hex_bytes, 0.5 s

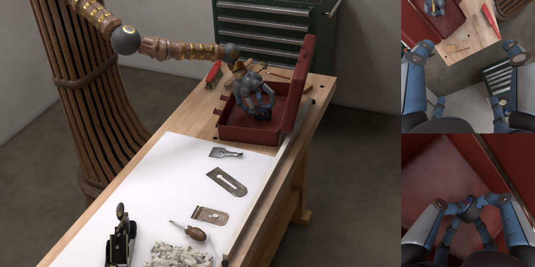R 146 1161 1660, 41 91 -10, -25 0 -97, 25, tips 0 -21 177, 42 0 178, 0 24 178, -38 0 178. L 228 677 2008, 0 100 -1, -99 0 16, 195, tips 0 110 179, 110 0 179, 0 -110 179, -110 0 179. Camera 1215, -6 61 79, 100 9 0

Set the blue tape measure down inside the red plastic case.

7FD80281C800800800DB280068B8E5A307FD9267F5A0A9675D080493A801800800800800800000800800800800800800800800800800800800
